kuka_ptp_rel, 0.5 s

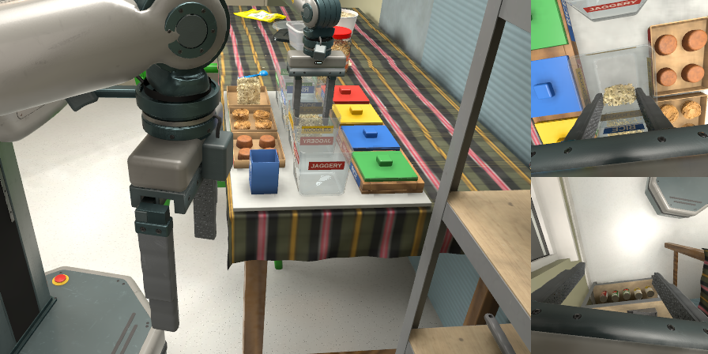R joints 117 65 -103 103 -77 98 -143, 547 -442 245, 0 0 -100, 0 100 0, 128. L joints 103 47 -112 99 -83 76 -25, 620 306 84, 0 0 -100, -96 -27 0, 61. Torso joints 596. Base. Camera 682 -825 607, -12 84 -52, 98 17 4

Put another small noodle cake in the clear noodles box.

L: PTP_REL {A1 0.81, A2 0.08, A3 0.37, A4 -0.06, A5 0.72, A6 1.01, A7 -0.22}
L: GRIP(68.1)
